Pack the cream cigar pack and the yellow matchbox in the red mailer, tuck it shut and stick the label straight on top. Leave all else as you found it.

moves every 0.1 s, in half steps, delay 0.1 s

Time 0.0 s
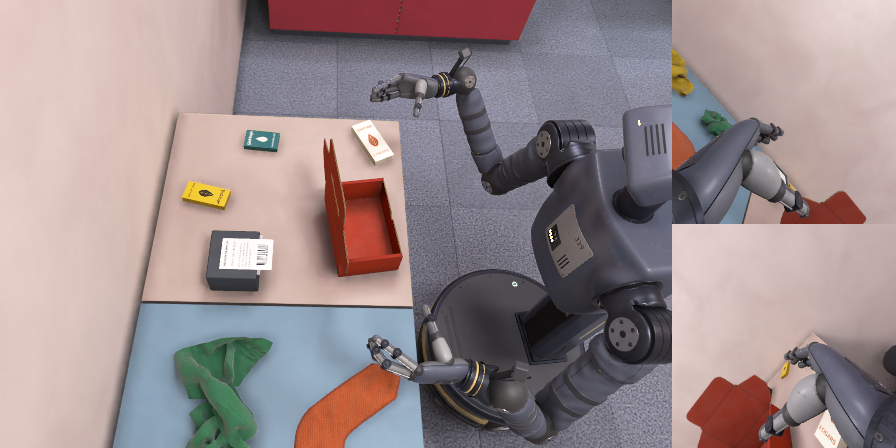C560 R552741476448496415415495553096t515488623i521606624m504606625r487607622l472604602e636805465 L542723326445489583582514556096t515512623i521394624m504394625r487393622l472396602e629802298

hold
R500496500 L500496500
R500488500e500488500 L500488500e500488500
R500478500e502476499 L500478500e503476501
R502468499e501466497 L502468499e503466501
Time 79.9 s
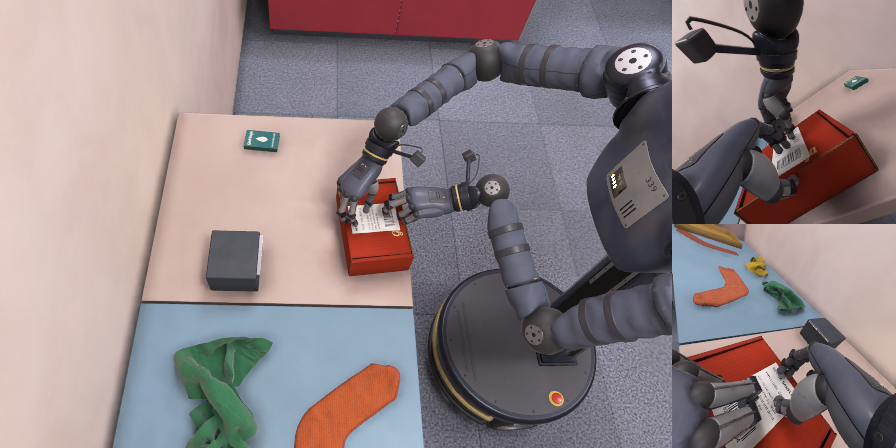C560 R530761407510597477423493437034t510526623i524572625m506577625r490540566l478539560e602715487 L552762409450587501587549507039t514479623i524425625m506425625r490460566l479461559e620750334

Rt502489501m500503500 L514514500502500496500t501502501e496500491
Rt503490502m500502501 Lt500501500
Rm500500501 L506504501m500505500
Rt503491502m500499501 L501504502499500498500m500506500
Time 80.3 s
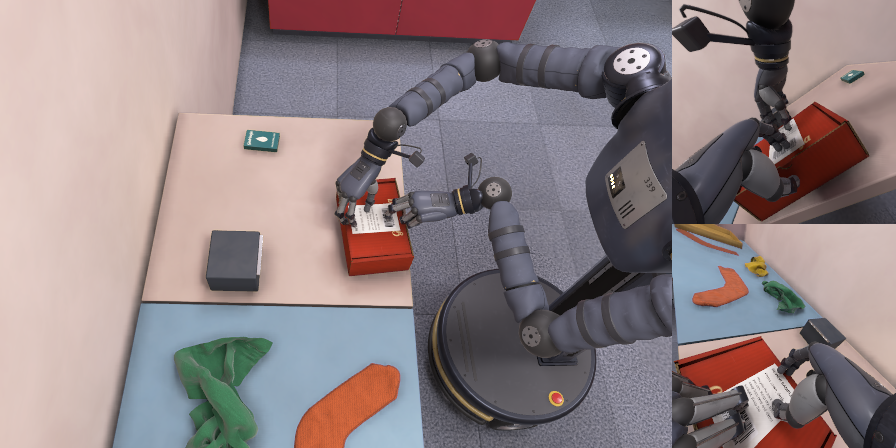C560 R529761406510597477423493437040t511521623i524573625m506580625r490540566l478539560e601715487 L555765408453588500588547507044t515481625i524425625m506420626r490460566l479461559e618750332

Rt504492502m500498500 Lm500507499
R504514502t504487501i500505500m500502500 L500500500t500503500i500497500m500505499
R504496502t504488501 L500482500
R506476506500502500500t504486500i500506500m500504499 L501460494t500505500i500495500m499501499
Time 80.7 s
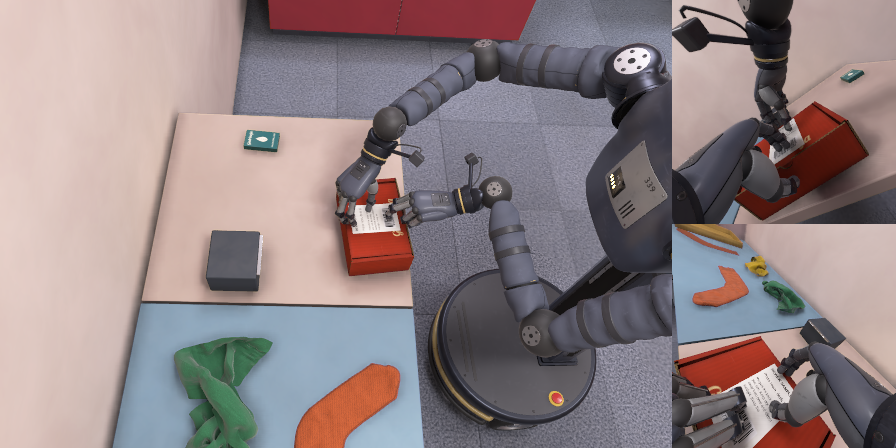C560 R529761407510597477423493436044t514518624i524574625m507579626r490540566l478539560e601715487 L555765408453588500588547507044t515482624i524425625m507422626r490460566l479461559e618750332

R513462515497508507500t501486499i500512500m500511499 L506448477503502501500t500512500i500488500m500488500
R525460526495514511500t499495500i500511500m500509500 L515448454507504503500m500487500
R537470537496520515500t498500500m500506500 L521448431509504503500e502500428
R542474544495526518500 L525446416509504503500m500496500e507498413
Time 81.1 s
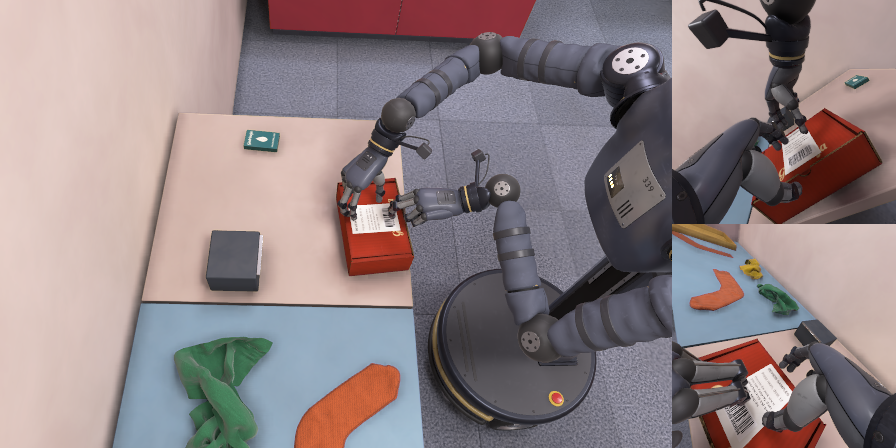C560 R532755410505597476420490441072t516501624i524586626m507589625r490540566l478539560e605713492 L556756403453588502588547506063t515492624i524413625m506415625r490460566l479461559e618750328

R545478549495528518500 L524446411509506503500e513496409
R545480549495528521500 L523450417509506503500e518494413
R545480549495528521500 L519460432507504503500e516492431
R545478549495526521500 L515472451504502502500e512492451
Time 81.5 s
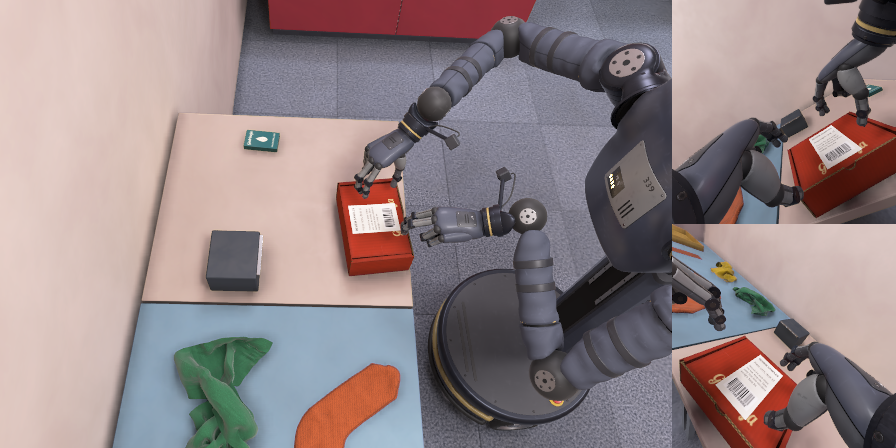C560 R541749420486595473412476458070t515504624i524589625m507590625r490540566l478539560e620711505 L561744385451586511587549506069t515495624i524411625m506411625r490460566l479461559e620749309

R545480549495526518500 L508486476
R545482549495528518500 L500496493501500502500
R543482549496528519500
R539482544496524519500 L500500500
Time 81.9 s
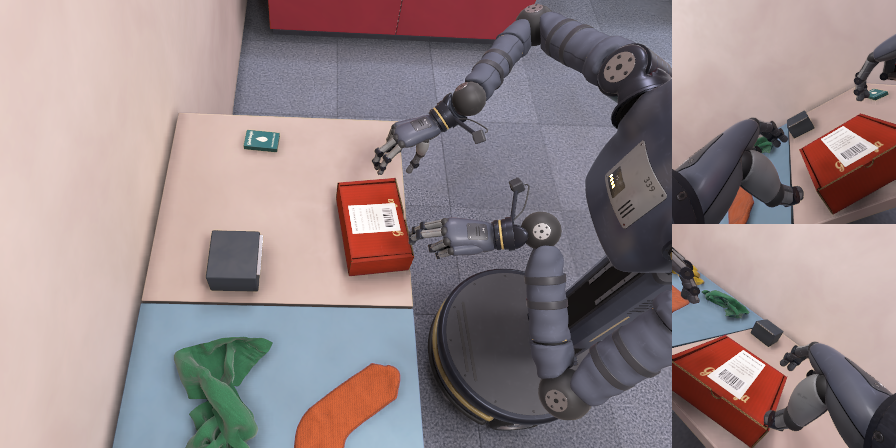C560 R550744430467591475410462478070t515504624i524589625m507590625r490540566l478539560e637708513 L563740379450585514587550506069t515495624i524411625m506411625r490460566l479461559e622748302

R531484532496520515500
R521488524497514509500
R509494513499508506500
R502500503
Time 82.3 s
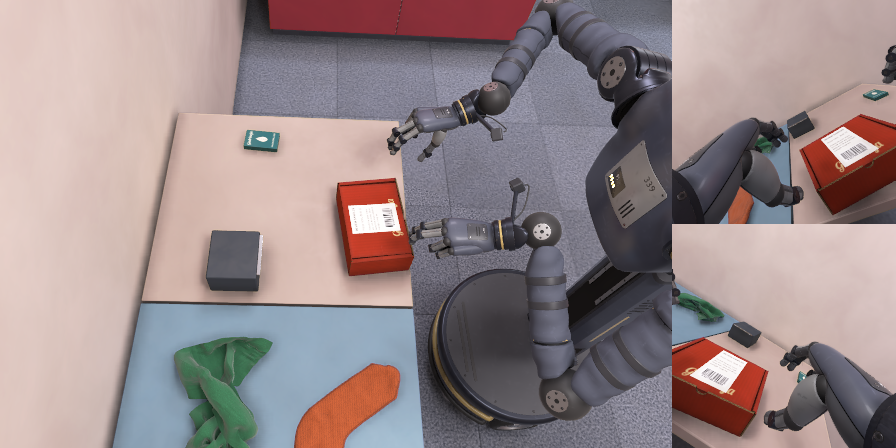C560 R557741438454586478413451492070t515504624i524589625m507590625r490540566l478539560e647703517 L563740379450585514586550506069t515495624i524411625m506411625r490460566l479461559e622748302

R500502500
hold
hold
hold
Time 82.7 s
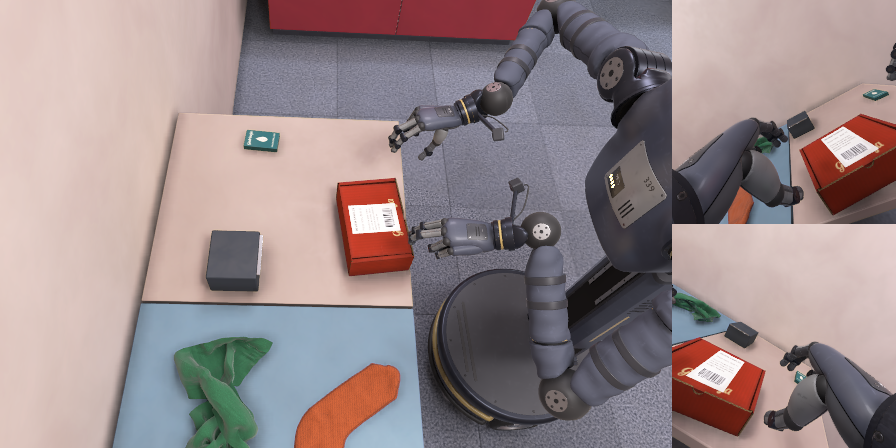C560 R557741438452585479414450493070t515504624i524589625m507590625r490540566l478539560e647703517 L563740379450585514586550506069t515495624i524411625m506411625r490460566l479461559e622748302

hold
hold
hold
hold
